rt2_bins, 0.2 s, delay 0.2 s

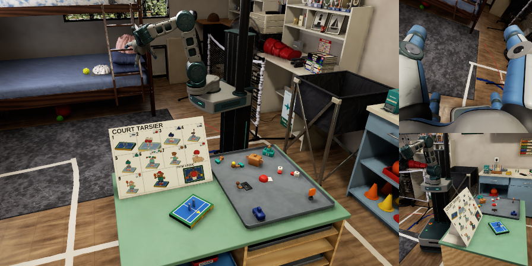R 371 -302 413, -23 -81 -54, -82 46 -35, 160, tips 0 -93 158, 93 0 158, 0 93 158, -93 0 158. Base. Camera 996 1492 839, -44 -76 -47, -86 51 0

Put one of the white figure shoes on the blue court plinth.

0 129 129 128 128 128 128 0 128 128 128 128 128 128 128 128 128 128 128 128 146 129 151
